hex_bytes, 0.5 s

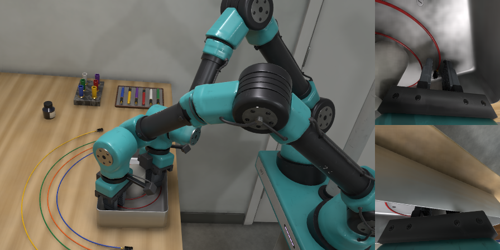R -13 788 829, -6 98 -20, 70 -10 -71, 25. L -107 791 733, 1 100 0, -48 0 -88, 23. Camera 807, 7 57 82, 99 -11 0

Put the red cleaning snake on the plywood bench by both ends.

7FE7FC8037F87FE802CEA800800800800800800DED
